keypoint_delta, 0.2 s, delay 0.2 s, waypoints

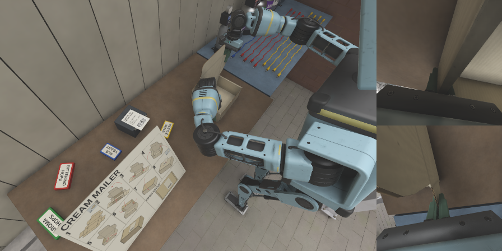R 255 683 849, -8 98 -17, -80 3 60, 2. L 206 830 556, 32 92 -24, 59 1 81, 10. Base. Camera 858, 6 86 51, 100 -7 0

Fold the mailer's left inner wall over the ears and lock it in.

R521504485482501513490499507 L499509500499499493505499500 B500500500
